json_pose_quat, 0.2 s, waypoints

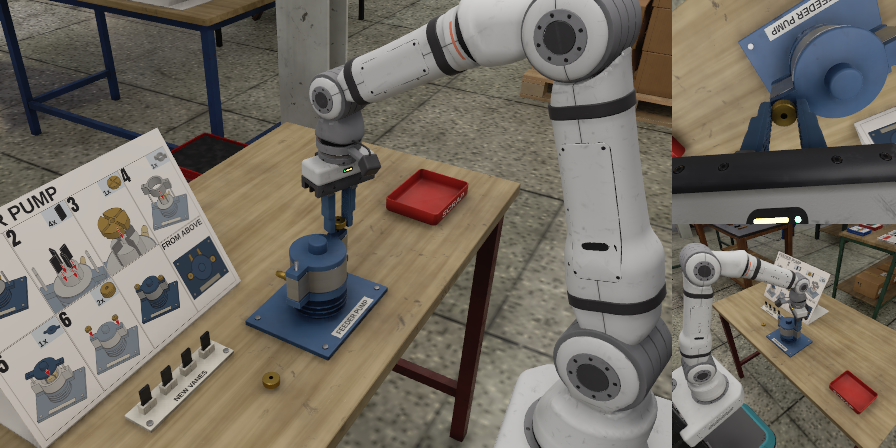R 502 -126 140, 0 0 -100, 48 88 0, 25. Camera 113 694 725, 36 -76 -55, -90 -44 0
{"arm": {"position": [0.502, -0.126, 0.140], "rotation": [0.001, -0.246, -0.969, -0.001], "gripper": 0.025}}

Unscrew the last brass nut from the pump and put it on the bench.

{"arm": {"position": [0.502, -0.129, 0.156], "rotation": [0.001, -0.276, -0.961, -0.001], "gripper": 0.000}}
